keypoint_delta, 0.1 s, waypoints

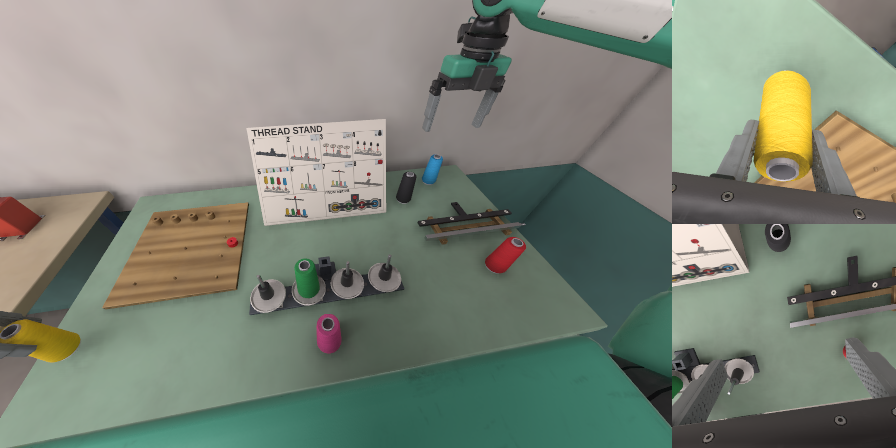R 261 217 503, 0 100 0, 99 0 16, 110. L -566 442 124, 24 96 18, -56 -1 83, 46. Base. Camera 1320, 0 74 67, 100 0 0

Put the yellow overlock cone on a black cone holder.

R501501500500499501500500501 L564466527524500483492500489 B500500500
